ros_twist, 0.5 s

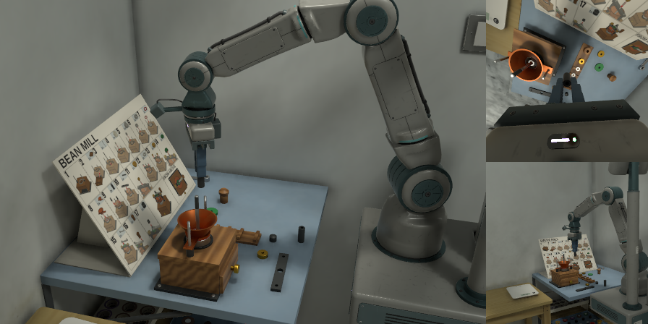R 529 88 207, 0 0 -100, 46 -89 0, 15. Camera 169 1090 767, 23 -86 -46, -97 -26 1

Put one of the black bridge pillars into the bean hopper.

twist: {linear: {x: -0.045, y: 0.090, z: 0.020}, angular: {x: -0.01, y: -0.01, z: 0.07}}
gripper: {position: 0.000}
